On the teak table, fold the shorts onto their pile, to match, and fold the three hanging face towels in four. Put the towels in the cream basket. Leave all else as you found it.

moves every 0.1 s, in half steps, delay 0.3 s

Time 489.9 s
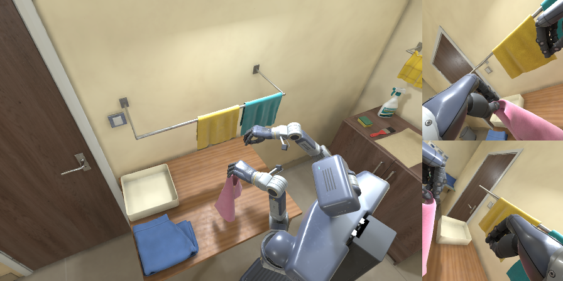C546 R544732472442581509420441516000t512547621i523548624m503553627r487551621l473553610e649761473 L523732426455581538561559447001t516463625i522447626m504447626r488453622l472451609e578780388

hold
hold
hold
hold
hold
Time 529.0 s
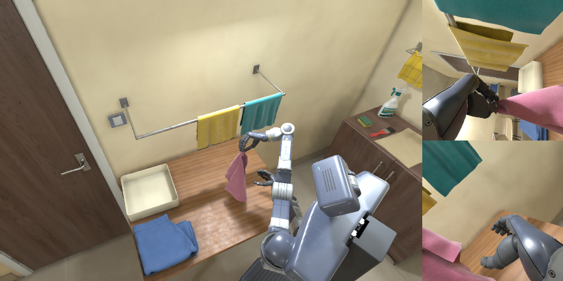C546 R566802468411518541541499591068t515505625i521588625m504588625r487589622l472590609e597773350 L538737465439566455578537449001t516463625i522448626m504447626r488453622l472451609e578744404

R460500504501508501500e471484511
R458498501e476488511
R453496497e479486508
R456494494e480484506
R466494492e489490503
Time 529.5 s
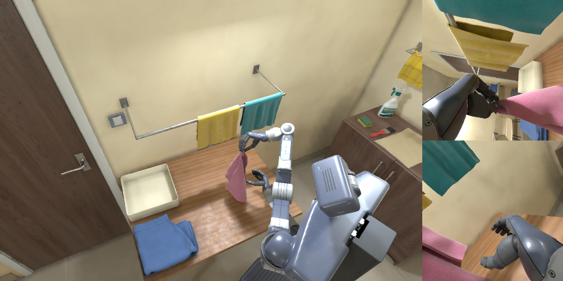C546 R556803471417517553554500584068t515505625i521588625m504588625r487589622l472590609e592768350 L538737465439566455578537449001t516463625i522448626m504447626r488453622l472451609e578744404

R479496494e493494502
R490498496e497498500
Re500502500
hold
hold
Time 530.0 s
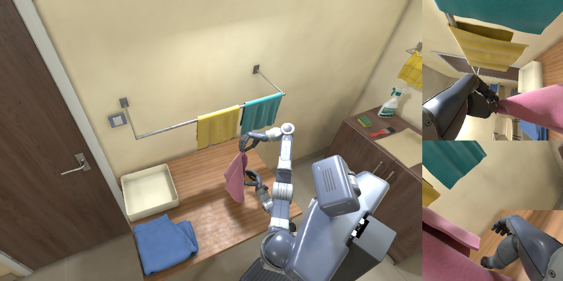C546 R547802470417517553554500584068t515505625i521588625m504588625r487589622l472590609e588764352 L538737465439566455578537449001t516463625i522448626m504447626r488453622l472451609e578744404

hold
hold
hold
R501500499
hold
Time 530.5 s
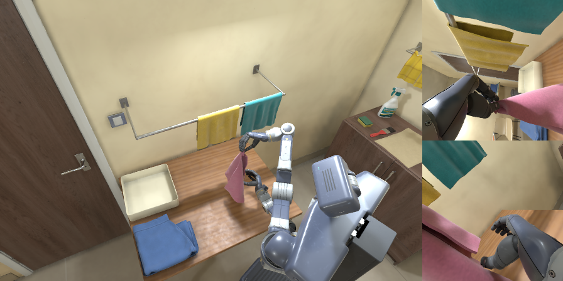C546 R546802470417517553554500584068t515505625i521588625m504588625r487589622l472590609e588764352 L538737465439566455578537449001t516463625i522448626m504447626r488453622l472451609e578744404

hold
hold
hold
hold
hold
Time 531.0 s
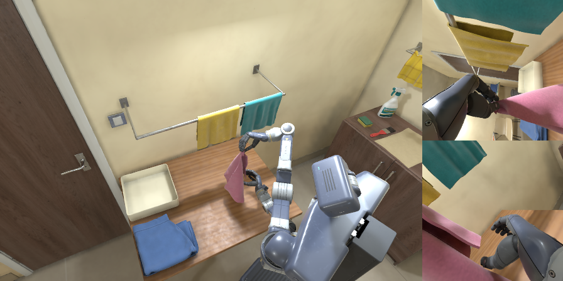C546 R547802470417517553554500584068t515505625i521588625m504588625r487589622l472590609e588765352 L538737465439566455578537449001t516463625i522448626m504447626r488453622l472451609e578744404

hold
hold
hold
hold
hold
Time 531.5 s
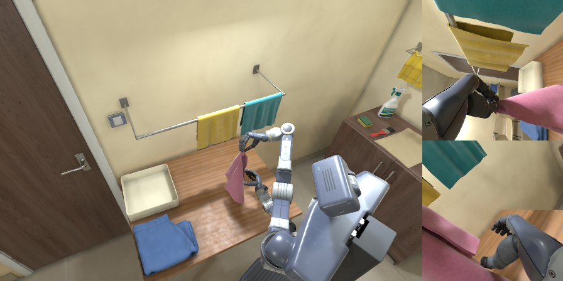C546 R547802470417517553554500584068t515505625i521588625m504588625r487589622l472590609e588765352 L538737465439566455578537449001t516463625i522448626m504447626r488453622l472451609e578744404

hold
hold
hold
hold
hold
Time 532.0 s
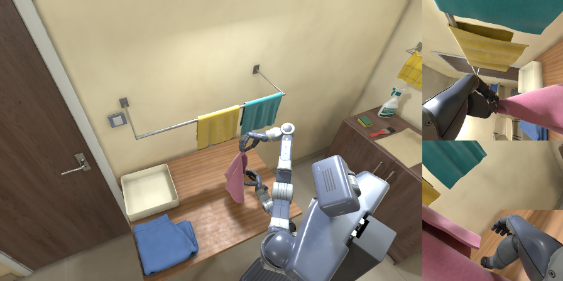C546 R547802470417517553554500584068t515505625i521588625m504588625r487589622l472590609e588765352 L538737465439566455578537449001t516463625i522448626m504447626r488453622l472451609e578744404

hold
hold
hold
hold
hold
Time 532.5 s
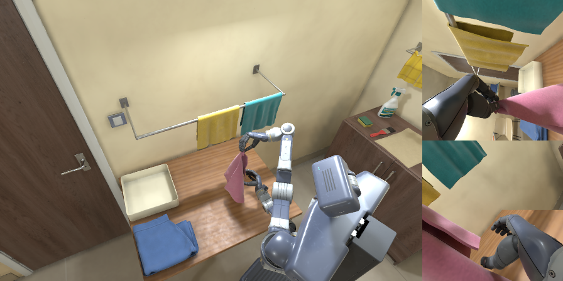C546 R547802470417517553554500584068t515505625i521588625m504588625r487589622l472590609e588765352 L538737465439566455578537449001t516463625i522448626m504447626r488453622l472451609e578744404

hold
hold
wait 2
R501494496e503500497
R500486494499502499500e507498493
R498474493e510494490
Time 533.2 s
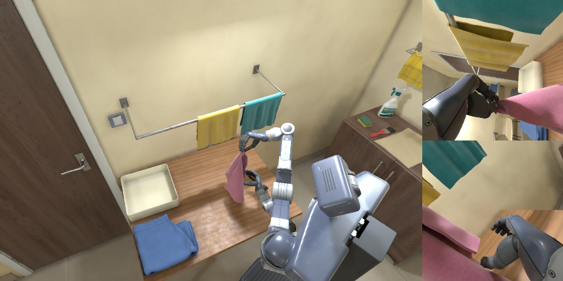C546 R547802470417517553554500584068t515505625i521588625m504588625r487589622l472590609e588765352 L538737465439566455578537449001t516463625i522448626m504447626r488453622l472451609e578744404

R498466493e514494485
R500460492e518498487
R501458493e518500487
R500460494e515500490
R501462496e510496493
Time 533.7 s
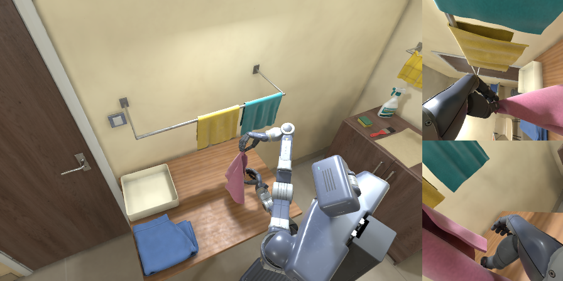C546 R546797469417518553554500584068t515505625i521588625m504588625r487589622l472590609e591764349 L538737465439566455578537449001t516463625i522448626m504447626r488453622l472451609e578744404

R500470497e504496496
R500482497e500496497
R500492497e499498499
hold
R501498499
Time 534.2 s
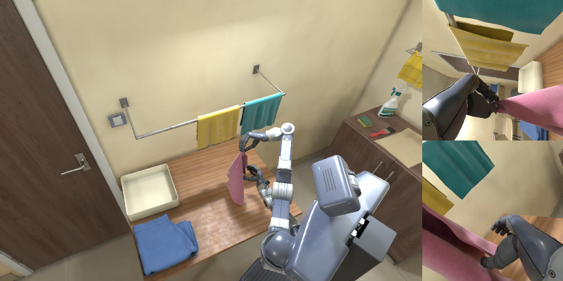C546 R546788469417518553554500584068t515505625i521588625m504588625r487589622l472590609e594763346 L538737465439566455578537449001t516463625i522448626m504447626r488453622l472451609e578744404

hold
hold
hold
hold
hold
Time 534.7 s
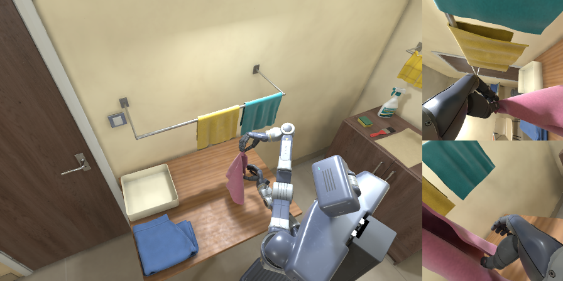C546 R546787468417518553554500584068t515505625i521588625m504588625r487589622l472590609e594763346 L538737465439566455578537449001t516463625i522448626m504447626r488453622l472451609e578744404

hold
hold
hold
hold
hold
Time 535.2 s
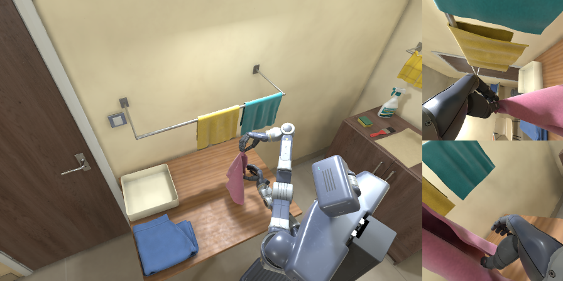C546 R546787469417518553554500584068t515505625i521588625m504588625r487589622l472590609e594763346 L538737465439566455578537449001t516463625i522448626m504447626r488453622l472451609e578744404

hold
hold
R501498496t500502500i500497500m500497500r500498500l500498500
R501498493t500504500i500494500m500495500r500496500l500496500e501496499
R501500490t500504500m500495500r500496500l500495500e503496497
Rt500504500i500494500m500495500r500495500l500495500e503500497
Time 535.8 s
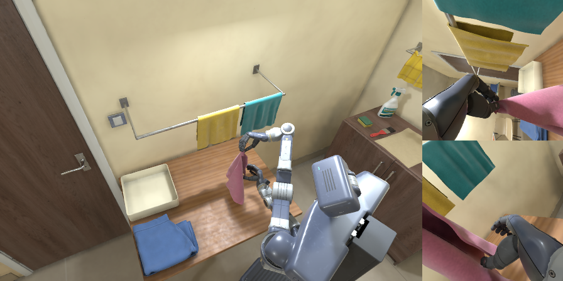C546 R546787468417518553554500584068t515506625i521588625m504588625r487589622l472590609e594763346 L538737465439566455578537449001t516463625i522448626m504447626r488453622l472451609e578744404

R501500493t500503500i500495500m500495500r500495500l500495500e506504497
R501498493t500504500i500495500m500495500r500495500l500495500e506502497
R500500492t500504500i500495500m500495500r500495500l500495500e506500497
R500500492t500504500i500495500m500495500r500495500l500495500e504500498
R501500493t500504500i500495500m500495500r500495500l500495500e504502498
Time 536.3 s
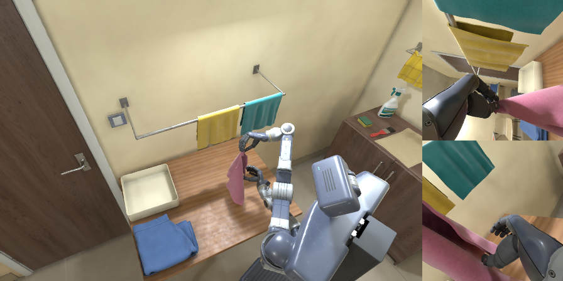C546 R547787467417517553554500584053t515511625i521579625m504580625r487582622l473581609e595762345 L538737465439566455578537449001t516463625i522448626m504447626r488453622l472451609e578744404

R503500491t500505500i500496500m500495500r500495500l500495500e503498497
R503500491t500505500i500496500m500495500r500494500l500495500e506500497
R501498493t500505500i500496500m500495500r500494500l500495500e506502497
R501500493t500505500i500496500m500495500r500494500l500495500e504502498
R501500493t500505500i500496500m500495500r500494500l500495500e504500498
